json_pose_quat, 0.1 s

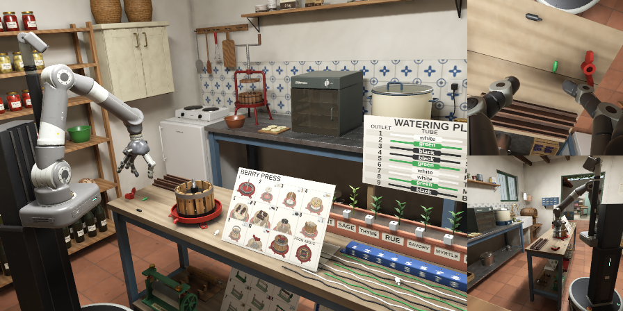R 236 409 160, 1 0 -100, -97 26 -1, 63, tips 0 -50 176, 30 124 157, 0 36 178, -30 125 157. Base. Camera 1148 -1281 799, -24 92 -30, 97 23 -8
{"arm": {"position": [0.236, 0.409, 0.160], "rotation": [0.003, -0.610, 0.793, -0.002], "gripper": 0.063, "thumb": [0.000, -0.050, 0.176], "index": [0.030, 0.124, 0.157], "middle": [0.000, 0.036, 0.178], "ring": [-0.030, 0.125, 0.157]}, "base": [0.000, 0.000, 0.000]}

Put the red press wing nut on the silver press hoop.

{"arm": {"position": [0.185, 0.430, 0.146], "rotation": [0.003, -0.657, 0.754, 0.002], "gripper": 0.051, "thumb": [0.000, -0.038, 0.176], "middle": [0.000, 0.034, 0.178], "ring": [-0.030, 0.124, 0.157]}}
